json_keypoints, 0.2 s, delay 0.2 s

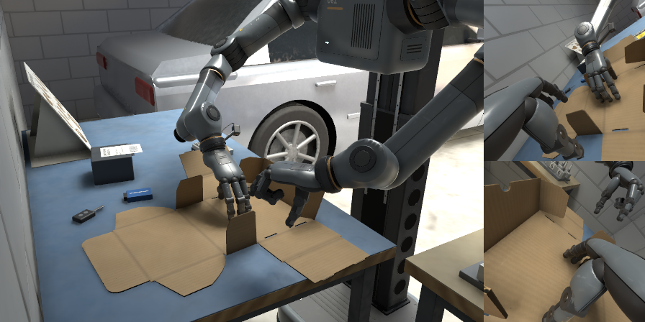R 512 34 816, 1 3 -100, 4 100 3, 96, tips 17 -11 122, 29 106 123, 6 107 124, -18 107 121. L 545 241 914, 25 -38 -89, -46 76 -45, 53, tips 17 2 124, 28 -92 126, 6 -44 75, -13 -40 67. Base. Camera 975 833 1306, -49 -79 -38, -85 53 -1
{"right": {"points": [510.6, 30.8, 936.4, 509.7, -24.0, 814.9, 514.0, 91.9, 818.0], "thumb": [17.2, -10.8, 121.6], "index": [29.1, 106.1, 123.4], "middle": [5.6, 107.1, 124.2], "ring": [-18.0, 107.0, 120.9]}, "left": {"points": [515.4, 286.3, 1021.2, 528.1, 268.6, 897.6, 562.2, 212.7, 931.0], "thumb": [16.9, 1.9, 124.0], "index": [27.7, -92.2, 125.9], "middle": [5.6, -43.9, 74.8], "ring": [-13.1, -40.0, 67.0]}, "base": [0.0, 0.0, 0.000]}

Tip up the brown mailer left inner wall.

{"right": {"points": [510.9, 29.1, 924.6, 509.2, -23.1, 804.3, 513.1, 82.7, 804.9], "thumb": [17.4, -8.3, 122.2], "index": [28.9, 106.3, 123.5], "middle": [5.6, 100.9, 125.9], "ring": [-17.6, 106.9, 121.4]}, "left": {"points": [489.5, 333.8, 1003.2, 499.7, 311.8, 882.2, 520.1, 263.6, 906.4], "thumb": [17.0, -10.0, 113.4], "index": [27.4, -84.4, 117.2], "middle": [5.6, -43.9, 75.2], "ring": [-13.0, -40.0, 66.9]}}
